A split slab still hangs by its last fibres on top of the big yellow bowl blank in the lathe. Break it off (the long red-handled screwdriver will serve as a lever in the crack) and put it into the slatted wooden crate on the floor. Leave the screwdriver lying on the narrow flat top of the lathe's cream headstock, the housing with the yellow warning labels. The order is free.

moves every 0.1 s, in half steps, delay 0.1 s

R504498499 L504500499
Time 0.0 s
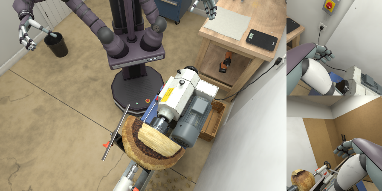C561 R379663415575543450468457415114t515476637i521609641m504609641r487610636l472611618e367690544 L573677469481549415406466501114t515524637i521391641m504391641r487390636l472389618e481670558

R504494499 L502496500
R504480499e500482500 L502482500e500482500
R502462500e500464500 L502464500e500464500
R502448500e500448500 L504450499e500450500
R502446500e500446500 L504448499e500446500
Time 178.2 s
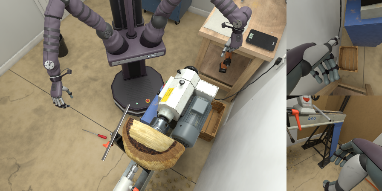C561 R373766388526595482482487403050t515509640i522574641m504574640r488575636l472578621e384656484 L630748474495590544486456589000t571391589i519468623m505466624r490467619l473458614e557652512

R471544538481520477500
R475536531484518481500
R480526524487514484500
R489514514
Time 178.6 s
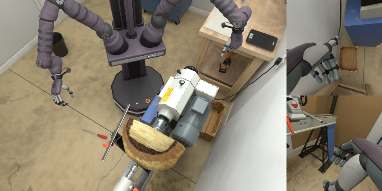C561 R369773393535588469469480407050t515509640i522574641m504574640r488575636l472578621e376660485 L630748474495590544486456589000t571391589i519468623m505466624r490467619l473458614e557652512

R495506507
hold
hold
hold
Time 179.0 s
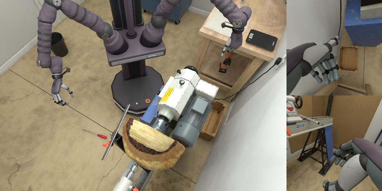C561 R368774394537586466466479408050t515509640i522574641m504574640r488575636l472578621e374661486 L630748474495590544486456589000t571391589i519468623m505466624r490467619l473458614e557652512

L500500502
R500502502 L500504502
R500510502e498512502 L500510502e497510493
R500518502e498520502 L500518502e497520494
R498526502e500528502 L500526502e497530496
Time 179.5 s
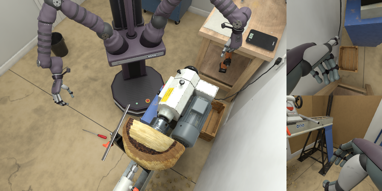C561 R368776394537586466466479408050t515509640i522574641m504574640r488575636l472578621e374663486 L630750474495590544486456589000t571391589i519468623m505466624r490467619l473458614e557654511

R500532502e502534502 L500532502e500536500
R500540502e500542502 L500540502e500542500
R500548502e498548500 L500548502e500548500
R498556502e494554499 L500556502e502552498
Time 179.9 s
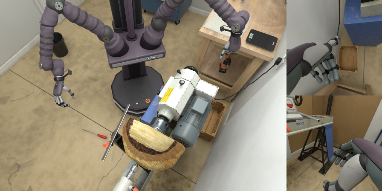C561 R368783394537586466466479408050t515509640i522574641m504574640r488575636l472578621e374670486 L630756474495590544486456589000t571391589i519468623m505466624r490467619l473458614e557661511

R498560502e491558498 L500560502e501552496
R500558502e494556499 L498558502e501552496
R500554502e496554499 L498556502e500552498
R500550502e498552500 L500552502e500552500
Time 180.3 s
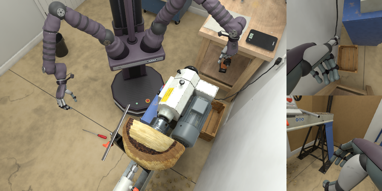C561 R368793394537586466466479408050t515509640i522574641m504574640r488575636l472578621e373680486 L630767474495590544486456589000t571391589i519468623m505466624r490467619l473458614e557670510

R500550502e500552500 L500550502e500552500
R500550502e500552500 L500548502e500552500
R500552502e500552500 L500550502e500552500
R500548502e502550500 L500548502e500552502
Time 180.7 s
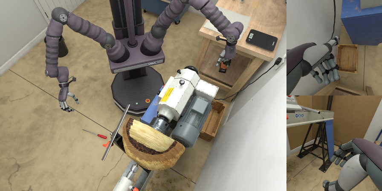C561 R368802394537586466466479408050t515509640i522574641m504574640r488575636l472578621e373689486 L630776474495590544486456589000t571391589i519468623m505466624r490467619l473458614e557679510

R498550502e500552500 L500552502e500552500
R500548502e502550500 L498550502e498552502
R500552502e500552500 L498552502e500552500
R500550502e500552500 L500550502e500552500
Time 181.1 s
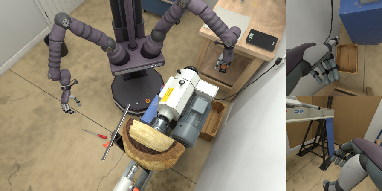C561 R368811394537586466466479408050t515509640i522574641m504574640r488575636l472578621e373698486 L630785474495590544486456589000t571391589i519468623m505466624r490467619l473458614e557688510

R500548502e500552500 L500550502e500552500
R500548500e502550500 L500548502e500552500
R498550500e500552500 L500552502e500552500
R498552502e500552500 L500552502e500552500
